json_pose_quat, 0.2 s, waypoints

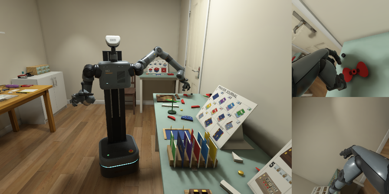R 533 -248 229, 81 56 17, 58 -82 -5, 96, tips 17 -13 122, 29 106 123, 6 107 125, -18 107 121. L 25 787 56, 0 -1 -100, 42 -91 0, 17, tips 17 -23 108, 26 -69 109, 6 -44 75, -13 -40 66. Base. Camera 1560 -143 538, -91 27 -31, 28 96 1
{"right": {"position": [0.533, -0.248, 0.229], "rotation": [0.247, -0.618, -0.176, -0.725], "gripper": 0.096, "thumb": [0.017, -0.013, 0.122], "index": [0.029, 0.106, 0.123], "middle": [0.006, 0.107, 0.125], "ring": [-0.018, 0.107, 0.121]}, "left": {"position": [0.025, 0.787, 0.056], "rotation": [0.003, 0.977, 0.213, -0.003], "gripper": 0.017, "thumb": [0.017, -0.023, 0.108], "index": [0.026, -0.069, 0.109], "middle": [0.006, -0.044, 0.075], "ring": [-0.013, -0.040, 0.066]}, "base": [0.000, 0.000, 0.000]}

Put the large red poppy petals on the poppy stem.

{"left": {"position": [0.042, 0.790, 0.029], "rotation": [0.000, 0.975, 0.221, 0.000], "index": [0.026, -0.069, 0.108], "ring": [-0.013, -0.040, 0.067]}, "base": [0.000, 0.000, -0.001]}
